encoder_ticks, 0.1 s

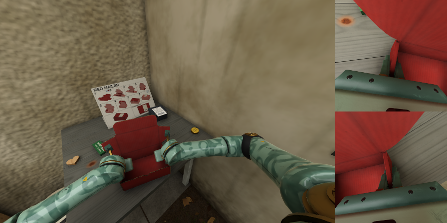R joints 59 42 -78 117 52 -98 110, 507 -180 36, 58 -6 -81, -10 -99 0, 8. L joints 60 18 -77 100 53 -101 102, 527 29 31, 56 -5 -83, -9 -100 0, 9. Torso joints 302. Base. Head -26 34. Camera 161 -38 557, 75 -36 -56, -43 -90 0
2717,2531,1164,3375,2639,931,3301,8,2734,2256,1171,3184,2654,903,3209,9,302,0,0,2048,1756,2432

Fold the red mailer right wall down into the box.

2721,2533,1169,3380,2655,914,3308,0,2733,2254,1170,3184,2652,900,3215,0,302,0,0,2048,1756,2432
